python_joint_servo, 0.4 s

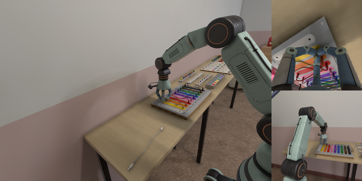R joints 10 20 91 3 57 49, 503 -88 35, -1 0 -100, 50 -87 -1, 3, tips 0 -10 132, 8 5 132, -8 5 133. Torso joints 87. Base. Camera 53 584 495, 66 -62 -42, -72 -69 -9
arm.servo_j([0.180, 0.341, 1.596, 0.052, 0.991, 0.847])
arm.gripper.move(0.003)
arm.move_thumb(0.000, -0.010, 0.132)
arm.move_index(0.008, 0.005, 0.132)
arm.move_middle(-0.008, 0.005, 0.133)
torso.move(0.087)
base.move(0.000, 0.000, 0.000)

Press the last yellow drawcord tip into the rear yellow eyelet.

arm.servo_j([0.180, 0.355, 1.602, 0.052, 0.972, 0.847])
arm.gripper.move(0.014)
arm.move_thumb(0.000, 0.008, 0.117)
arm.move_index(-0.017, -0.010, 0.107)
arm.move_middle(0.016, -0.009, 0.108)
